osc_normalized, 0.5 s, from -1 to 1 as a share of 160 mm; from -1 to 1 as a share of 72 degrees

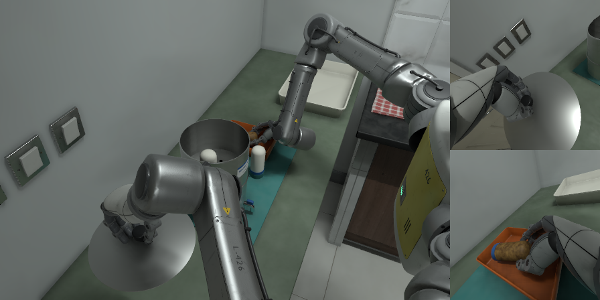R 569 -447 910, 79 7 -61, 8 -100 0, 40, tips 14 23 134, 27 79 136, 8 79 136, -11 47 60. L 638 270 1219, 0 0 -100, -96 30 0, 22, tips 15 -30 134, 25 -68 135, 7 -68 136, -11 -63 131. Base. Camera 371 621 1775, 21 -73 -65, -96 -28 1

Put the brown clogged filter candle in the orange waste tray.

[-0.006, -0.005, -0.002, -0.005, -0.001, 0.000, 0.14, -0.012, -0.147, 0.030, 0.015, 0.093, 0.015, 0.000, 0.079, 0.024, 0.000, 0.000, 0.000, -0.002, 0.000, 0.001, 0.000, 0.000, 0.000, 0.86, 0.000, 0.000, 0.000, 0.000, 0.000, 0.000, 0.000, 0.000, 0.000, 0.000, 0.000, 0.000, 0.000, 0.000, 0.000]
